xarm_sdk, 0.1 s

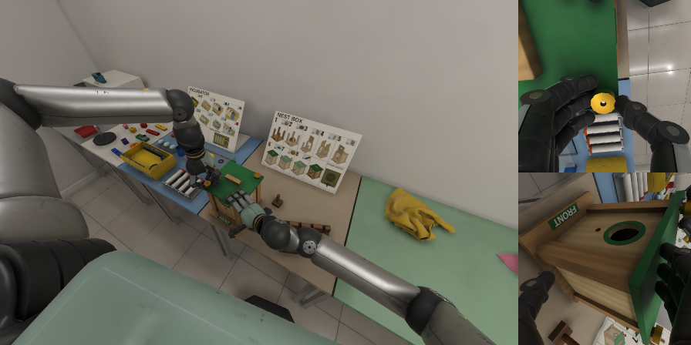R 419 206 142, 44 69 -57, 31 48 82, 110, tips 0 -64 145, 23 63 147, 0 63 147, -23 63 146. L 448 352 206, 1 0 -100, -92 38 -1, 21, tips 0 19 145, 23 -16 146, 0 -20 147, -23 -17 146. Base. Head 20 48. Camera 126 27 728, 63 22 -75, 34 -94 0
right.set_servo_cartesian([419.2, 205.8, 142.4, 125.0, 0.0, 147.6])
right.set_gripper_position(739)
right.move_thumb(0.0, -64.0, 144.6)
right.move_index(23.0, 63.3, 146.7)
right.move_middle(0.0, 63.3, 146.6)
right.move_ring(-23.0, 63.2, 146.4)
left.set_servo_cartesian([447.8, 352.3, 205.6, -179.7, 0.2, -112.5])
left.set_gripper_position(144)
left.move_thumb(0.0, 18.9, 144.7)
left.move_index(23.0, -16.1, 146.4)
left.move_middle(0.0, -20.2, 147.0)
left.move_ring(-23.0, -16.9, 146.1)
base.move(0.0, 0.0, 0.0)
head.move(19.6, 48.3)

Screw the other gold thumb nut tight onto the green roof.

right.set_servo_cartesian([418.3, 204.0, 128.1, 127.7, 0.3, 147.7])
right.set_gripper_position(635)
right.move_thumb(0.0, -64.3, 144.5)
right.move_index(23.0, 48.7, 148.6)
right.move_middle(0.0, 48.7, 148.6)
right.move_ring(-23.0, 48.2, 148.6)
left.set_servo_cartesian([448.4, 352.0, 204.5, -179.7, 0.1, -142.0])
left.set_gripper_position(42)
left.move_thumb(0.0, 13.0, 142.7)
left.move_index(23.0, -14.1, 145.4)
left.move_middle(0.0, -14.2, 146.0)
left.move_ring(-23.0, -16.8, 146.1)
base.move(0.0, 0.1, 0.0)
